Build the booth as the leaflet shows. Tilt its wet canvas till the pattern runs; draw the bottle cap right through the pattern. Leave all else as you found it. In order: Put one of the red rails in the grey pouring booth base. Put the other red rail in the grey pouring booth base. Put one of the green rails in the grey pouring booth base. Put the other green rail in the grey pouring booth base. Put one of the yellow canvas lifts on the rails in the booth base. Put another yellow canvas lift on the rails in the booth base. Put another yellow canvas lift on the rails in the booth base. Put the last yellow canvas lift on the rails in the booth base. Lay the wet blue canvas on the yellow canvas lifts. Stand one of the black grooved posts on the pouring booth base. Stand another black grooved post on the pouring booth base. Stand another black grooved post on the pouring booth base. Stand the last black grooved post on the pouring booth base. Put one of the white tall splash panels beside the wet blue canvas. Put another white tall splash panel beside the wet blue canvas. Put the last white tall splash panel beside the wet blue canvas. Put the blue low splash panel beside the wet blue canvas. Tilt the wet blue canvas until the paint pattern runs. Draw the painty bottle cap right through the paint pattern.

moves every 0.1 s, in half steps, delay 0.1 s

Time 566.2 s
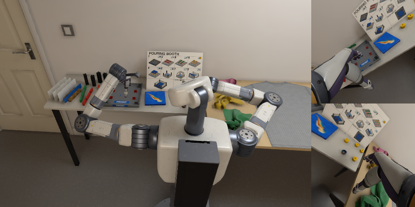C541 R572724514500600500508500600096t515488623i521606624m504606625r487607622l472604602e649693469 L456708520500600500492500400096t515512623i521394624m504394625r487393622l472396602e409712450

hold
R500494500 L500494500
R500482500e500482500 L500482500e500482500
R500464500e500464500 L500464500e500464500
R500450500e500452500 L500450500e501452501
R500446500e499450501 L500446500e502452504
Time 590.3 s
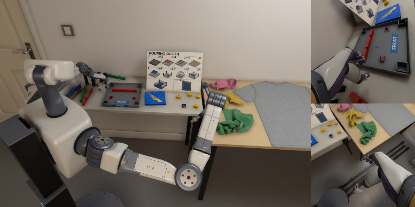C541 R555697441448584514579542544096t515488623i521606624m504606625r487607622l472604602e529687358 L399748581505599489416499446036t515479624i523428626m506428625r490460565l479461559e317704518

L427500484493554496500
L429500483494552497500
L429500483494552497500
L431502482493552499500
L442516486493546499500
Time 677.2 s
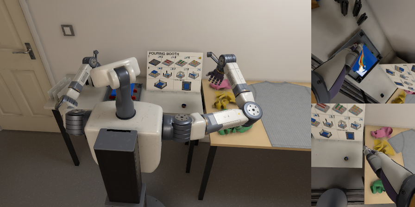C541 R578702523450584480538542582028t555604574i526641601m504653602r482645598l460623585e607681435 L429719576590541513543419460030t556396574i527356597m505347602r483358601l461377585e373708485

Lt521527517i499512513m500510510r500515512l499502502
Lt518556535i498522519m501522517r503564521l504533519
Lt489581545i498529521m501538520r506595491l514571509
Lt443591533i498521513m501536513r507583455l518578476
Li499515508r503540449l511550458
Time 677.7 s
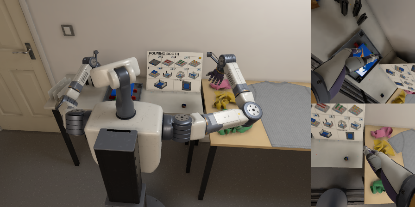C541 R578702523450584480538542582028t555604574i526641601m504653602r482645598l460623585e607681435 L429719576590541513543419460067t567462616i525382619m506377622r489440611l472430603e373708485

Lt466531502i499509504l507515466
Lt490513497
Lt495505499r500499495l501499495
Lt494503498 B500505495
Lt496501499 B500516484
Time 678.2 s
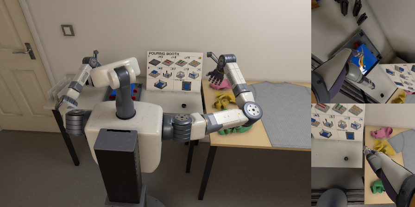C541 R578702523450584480538542582028t555604574i526641601m504653602r482645598l460623585e607681435 L429719576590541513543419460096t518511623i523394624m506393625r490460568l478461560e373708485

B499529470
B498541458
B498551449
B495559442
B491562438
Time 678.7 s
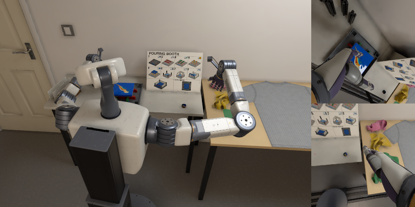C541 R575702507447584487549542576028t555604574i526641601m504653602r482645598l460623585e594681420 L435718581591541500537419454096t516512623i523394624m506393625r490460567l478461560e367708497

B489562437
B488558440
B486551446
B486542455
B488532465
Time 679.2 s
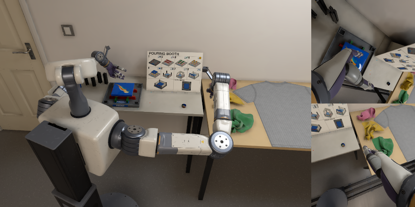C541 R564702480446584499565542563028t555604574i526641600m504653602r482645598l460623585e563681390 L444719582589541480526419448096t516512623i523394624m506393625r490460567l478461560e359708516

B492520478
B497508490
hold
hold
hold
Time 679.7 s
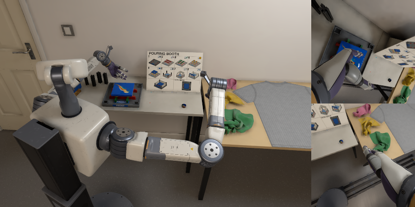C541 R561702472446584502568542560028t555604574i526641600m504653602r482645598l460623585e552681380 L446719581588541475523419446096t516512623i523394624m506393625r490460567l478461560e358708521

hold
hold
hold
hold
hold
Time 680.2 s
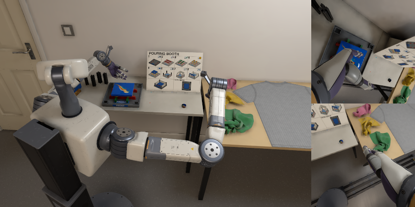C541 R560702472446584502568542560028t555604574i526641600m504653602r482645598l460623585e552681380 L446719581588541476523419446096t516512623i523394624m506393625r490460567l478461560e358708521

hold
hold
hold
hold
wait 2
L468502514509510511500t499482502i500512501m500513500
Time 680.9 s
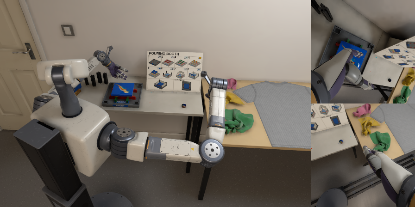C541 R561702472446584502568542560028t555604574i526641600m504653602r482645598l460623585e552681380 L446719581588541476523419446096t516512623i523394624m506393625r490460567l478461560e358708521

L436506528519518523500
L415508535525524529500t500484501i500513500m500513500
L408510537527526533500t500488500i500511500m500513501
L406508538528528534500t500489500i500512500m500512500
L406510538528528534500t500494500i500512500m500512500
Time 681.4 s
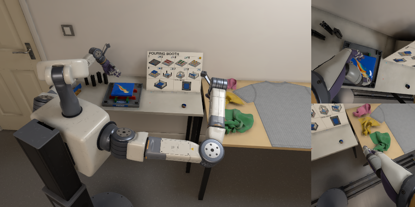C541 R560702472446584502568542560029t555604574i526641600m504653602r482645598l460623585e552681380 L430721588574561471527434430068t515492624i523410625m506409625r490460567l478461559e352703522

L408512537528528534500t500496500i500504500m500505500
Ri500502497 L406512536528528534500t500498500i500504500m500505500
L408510534528528534500t500497500m500501500r500500499
L408510534528528534500t500499500m500502500e459480491
L409512536528528534500t500496500i500503500m500503500
